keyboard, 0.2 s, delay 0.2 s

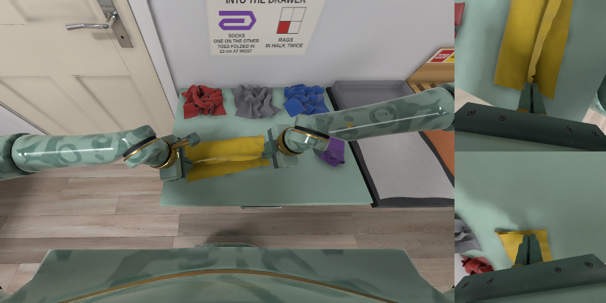R 125 488 266, -24 94 25, 12 29 -95, 2. L -121 487 231, 25 93 26, 18 22 -96, 2. Base. Head 0 60. Camera 1271, 0 87 50, 100 0 0

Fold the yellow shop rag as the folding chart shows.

R> a1 s1 z16 L> s1 z17
